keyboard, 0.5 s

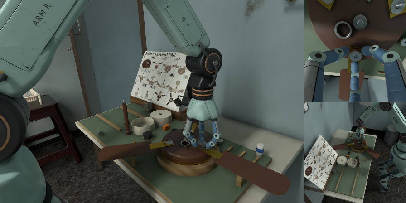R 130 339 518, -1 100 0, 96 1 29, 29, tips 0 -22 146, 20 11 147, -20 11 147. Base. Camera 1198, -3 35 94, 100 8 0

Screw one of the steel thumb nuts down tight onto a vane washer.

> q59
